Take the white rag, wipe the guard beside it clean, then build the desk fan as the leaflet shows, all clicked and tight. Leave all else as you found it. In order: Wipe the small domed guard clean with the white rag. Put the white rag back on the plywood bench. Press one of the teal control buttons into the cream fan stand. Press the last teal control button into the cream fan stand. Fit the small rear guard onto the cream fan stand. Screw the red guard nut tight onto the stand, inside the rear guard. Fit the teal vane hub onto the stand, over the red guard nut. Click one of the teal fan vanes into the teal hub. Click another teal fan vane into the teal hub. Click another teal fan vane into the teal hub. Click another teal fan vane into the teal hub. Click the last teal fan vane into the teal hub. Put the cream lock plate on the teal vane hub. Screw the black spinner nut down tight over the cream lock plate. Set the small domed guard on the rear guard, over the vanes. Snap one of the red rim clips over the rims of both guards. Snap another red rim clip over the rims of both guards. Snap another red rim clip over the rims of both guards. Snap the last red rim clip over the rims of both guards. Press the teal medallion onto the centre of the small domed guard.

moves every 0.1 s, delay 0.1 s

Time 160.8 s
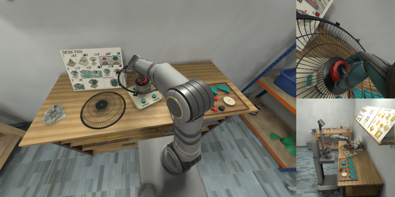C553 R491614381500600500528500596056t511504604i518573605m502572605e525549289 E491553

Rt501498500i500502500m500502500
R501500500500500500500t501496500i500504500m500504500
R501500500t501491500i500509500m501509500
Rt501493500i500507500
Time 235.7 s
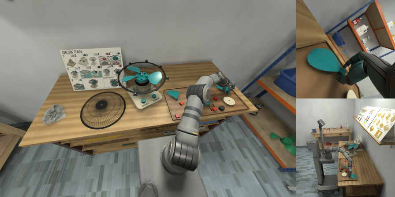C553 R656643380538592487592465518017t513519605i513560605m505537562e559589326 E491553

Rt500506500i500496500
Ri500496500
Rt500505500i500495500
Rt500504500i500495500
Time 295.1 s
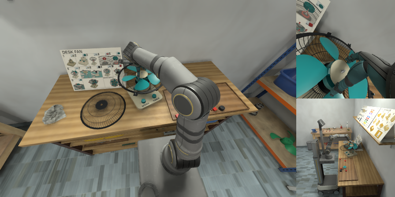C553 R491600380500600500534500594081t512490603i520589604m506589606e530549290 E491553

R501486500
R500487500
R500490500
hold
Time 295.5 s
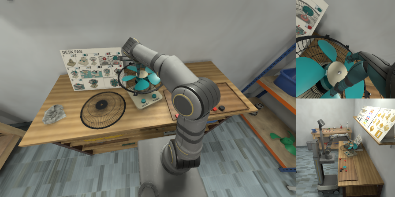C553 R491596380500600500534500594081t512490603i520589604m506589606e529549290 E491553

R501497501
hold
hold
hold
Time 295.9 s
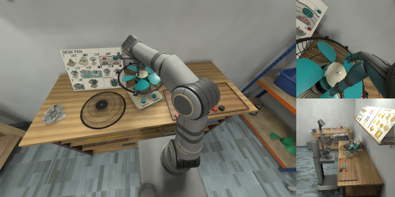C553 R491595380500600500534500594081t512490603i520589604m506589606e529549290 E491553

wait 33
R519492497500501500500t500507501i500493501m500497499
R538486494500502500500t500513501i500487501m500492499
R555488491500503500500t500515501i500485501m500488500
R560497490500504500500t500512500i500487500m500487500
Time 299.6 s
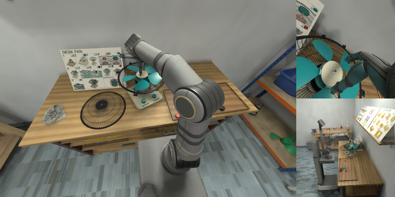C553 R499592379500600500536500593071t512499605i520580605m506584605e532547283 E491553

R562505490500504500500t500505500i500494500m500487500
R563508490500504500500t500505500i500495500m500495500
R562510489499504500500t500504500m500495500
R562511489499504500500t500505500m499500500
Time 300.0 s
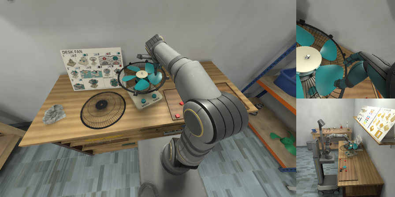C553 R521593375500600501540500592051t512507605i520570605m506572605e533546273 E491553

R560515489500504499500t500501500m500498500
R560518489500503499500t500502500i500498500
R558521488500503500500t500499500i499500500m500498500
R558523487499504500500i500501500
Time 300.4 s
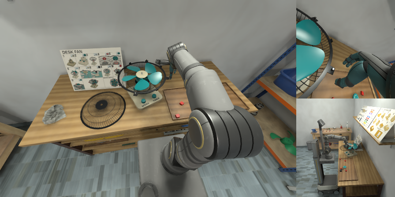C553 R543599371500600500544500590046t512510605i520568605m505570605e533546267 E491553

R557524486500504500500i500501500m500499500
R557524486500504499500
R557523486500503500500
R557523485500503500500
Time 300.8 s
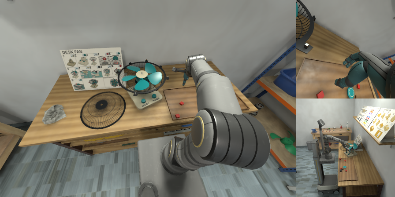C553 R563608365500600500548500588047t512510605i520569605m505569605e535546267 E491553

R557523484500504500500
R557524483500504499500
R556524483500504499500
R556524483500503500500
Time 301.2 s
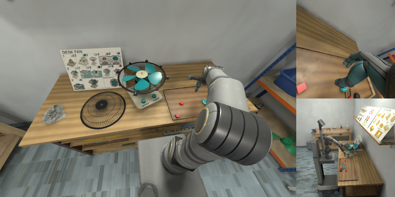C553 R584616359500600500552500586047t512510605i520569605m505569605e538546271 E491553

R556524482500504500500
R556523482
R556523482500504499500
R556523481500503499500
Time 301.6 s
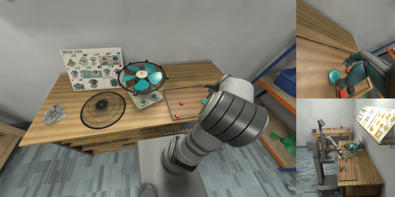C553 R604625353499600500555500583047t512510605i520569605m505569605e543547279 E491553

R556524481500504499500
R553522481500503499500
R541517486
R526511491500501500500
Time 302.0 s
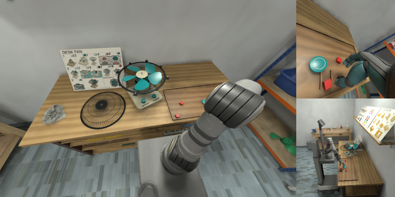C553 R624633345500600500559500581047t512510605i520569605m505569605e553550287 E491553

R512505496500501500500
R505502499
hold
hold
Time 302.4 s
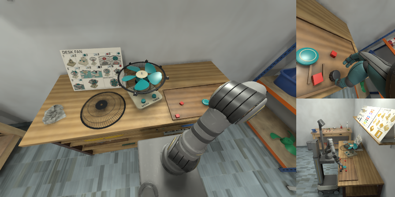C553 R629635344499600500560500580047t512510605i520569605m505569605e555552289 E491553

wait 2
R500500500
R500506500
R500516499500500499500
R500522499
R500522500
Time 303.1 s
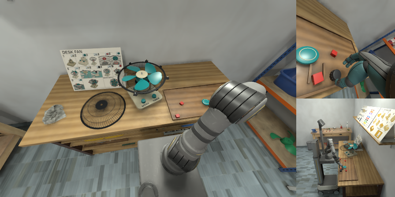C553 R629639343500600500560500580047t512510605i520569605m505569605e556552289 E491553

R500518500
R499514501
R500509501
hold
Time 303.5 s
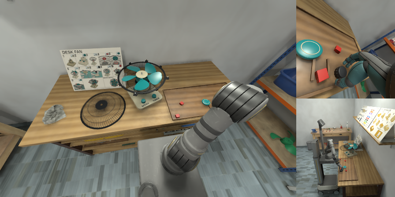C553 R629645343500600500560500580047t512510605i520569605m505569605e559554290 E491553

hold
hold
Rt500506500i500494500m500495500
Rt500511500i500489500m500489500
Rt500512500i500488500m500488500
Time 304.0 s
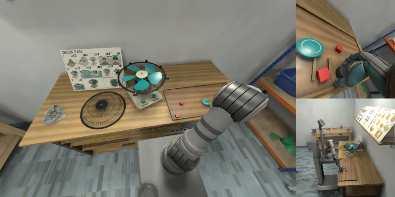C553 R629646343500600500560500580042t513512605i520566605m505566605e559554290 E491553

Rt500511500i500488500m500488500
Rt500504500i500495500m500499500
Rt500504499i500499499m500499499
Rt501510497i499498499m500497498
